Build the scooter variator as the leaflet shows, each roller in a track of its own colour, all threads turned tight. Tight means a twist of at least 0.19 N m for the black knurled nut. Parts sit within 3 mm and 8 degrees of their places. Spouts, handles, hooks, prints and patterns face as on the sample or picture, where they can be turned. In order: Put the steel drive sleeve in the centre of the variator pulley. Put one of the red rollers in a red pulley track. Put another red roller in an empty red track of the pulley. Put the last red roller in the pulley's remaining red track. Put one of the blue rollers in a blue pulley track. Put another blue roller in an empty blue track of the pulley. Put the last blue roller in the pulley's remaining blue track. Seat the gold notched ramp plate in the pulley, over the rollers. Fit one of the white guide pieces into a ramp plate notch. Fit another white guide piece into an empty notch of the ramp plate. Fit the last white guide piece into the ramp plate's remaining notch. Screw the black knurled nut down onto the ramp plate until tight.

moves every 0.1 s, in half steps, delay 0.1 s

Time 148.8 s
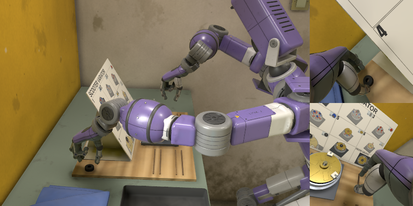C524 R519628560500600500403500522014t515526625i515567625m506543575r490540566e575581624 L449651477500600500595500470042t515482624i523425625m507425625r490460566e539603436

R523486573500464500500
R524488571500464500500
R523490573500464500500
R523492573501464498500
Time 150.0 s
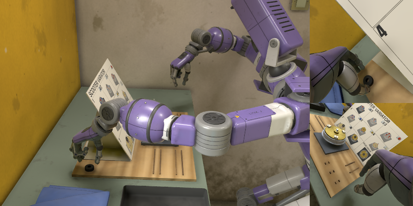C524 R530627594499600500412499452014t515526625i515567625m506543575r490540566e614595642 L449651477500600500595500470042t515482624i523425625m507425625r490460566e539603436

hold
R500500500
L500502500
L500514500
L500528500
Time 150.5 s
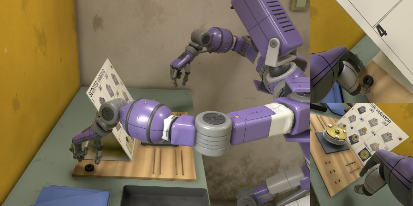C524 R530627594499600500412499452014t515526625i515567625m506543575r490540566e614595642 L449653477500600500595500470042t515482624i523425625m507425625r490460566e539604436

L500528500
L500520500
L500514500
L500512500
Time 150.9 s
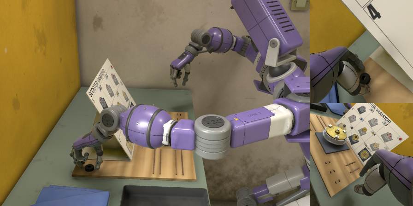C524 R530627594499600500412499452014t515526625i515567625m506543575r490540566e614595642 L449657477500600500595500470042t515482624i523425625m507425625r490460566e539606437

hold
L500502500
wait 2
Lt500494500i500504500m500505500
hold
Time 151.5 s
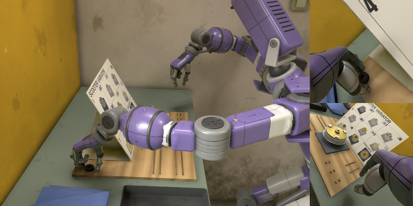C524 R530627594499600500412499452014t515526625i515567625m506543575r490540566e614595642 L449658477500600500595500470038t515479625i523426625m507427625r490460566e539606437

Li500504500m500505500
Lt500495500i500504500m500505500
Lt500496500i500504500m500505500
Lt500496500i500504500m500505500
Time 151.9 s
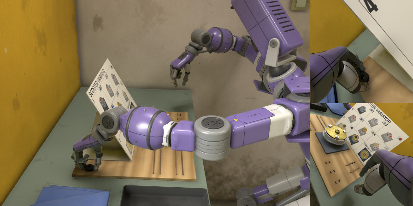C524 R530627594499600500412499452014t515526625i515567625m506543575r490540566e614595642 L449658477500600500595500470028t515474625i523431625m507432625r490460566e539606437

Lt500495500i500504500m500505500
Lt499500500i500504500m500499500
Li500504500
Lt500494499i500501500m500503499
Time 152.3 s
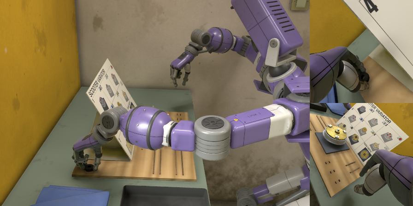C524 R530627594499600500412499452014t515526625i515567625m506543575r490540566e614595642 L449658477500600500595500470026t515475625i524434625m507433626r490460566e539606437

Lt502486496i499503499m499507498r500500497
hold
L500494500t502486497i499505499m500507498
L500484500i500506498r500500497
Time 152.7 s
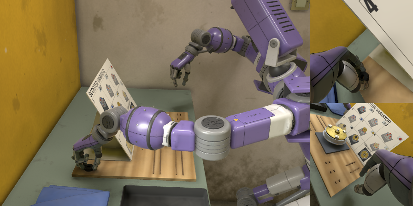C524 R530627594499600500412499452014t515526625i515567625m506543575r490540566e614595642 L449657477500600500595500470023t516472624i523433626m506434626r490460563e539606437

L514476497500494500500t501487497m500508497
L536478491500484500500i499507498r500500497
L562478487500476500500t501485496r500499497
L581474489500470500500t501483495i499507498m500509497e539478434
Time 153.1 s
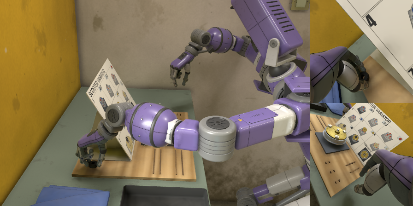C524 R530627594499600500412499452014t515526625i515567625m506543575r490540566e614595642 L458652475500600500598500483023t516472625i523434625m506434625r490459559e543604428

L592470493500464500500t501481494i499508498m500510497r500499497e538476442
L595466501500462500500m500510496e532478455
L590464512501462498500t501482494r500499498e519480476
L591462526501462498500i499509498e508478491
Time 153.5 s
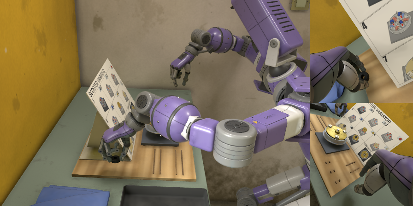C524 R530627594499600500412499452014t515526625i515567625m506543575r490540566e614595642 L476645475499600500600501507022t516471624i524434625m507434625r490459557e550599418

L586460539499462497500
L581462550499462497500r500499499
L572462561499464497500
L565464571499462497500e457474566
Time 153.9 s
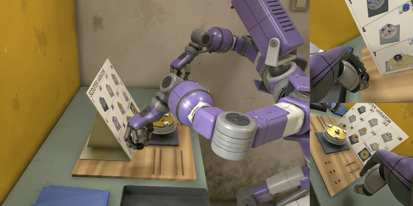C524 R530627594499600500412499452014t515526625i515567625m506543575r490540566e614595642 L493637485499600500594501535022t515472624i524434625m507434625r490457556e546595423

L557466581499462497500e455450585
L548472588499464497500e459432602
L539478593499464497500e470426611
L533484597501462498500e482422625
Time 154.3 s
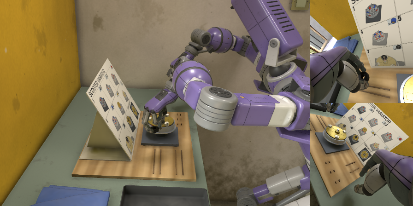C524 R530627594499600500412499452014t515526625i515567625m506543575r490540566e614595642 L504631504500600500580500559022t515472624i524434625m507434625r490457556e537582445

L524490597500462500500e494432628
L516496596500462500500e504446630
L508502588500462500500e506474620
L504508571500464500500e506498598
